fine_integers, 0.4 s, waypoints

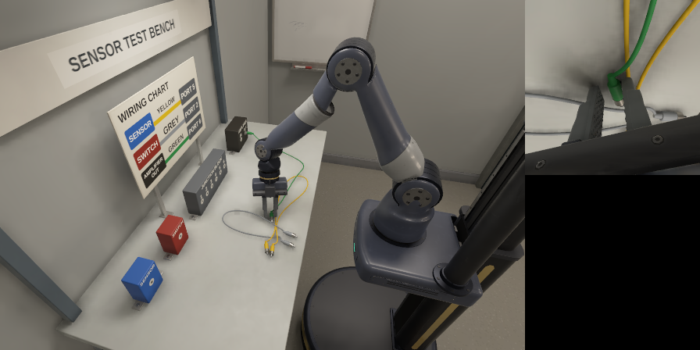R 456 36 897, -12 33 -94, -95 -31 1, 22. Base. Camera 295 638 1583, 23 -73 -64, -96 -28 -2
45563,3600,89679,-23513,17175,4283,2206,0,0,0

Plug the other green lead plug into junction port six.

45531,3517,89241,-23514,17185,4282,0,7,-4,3
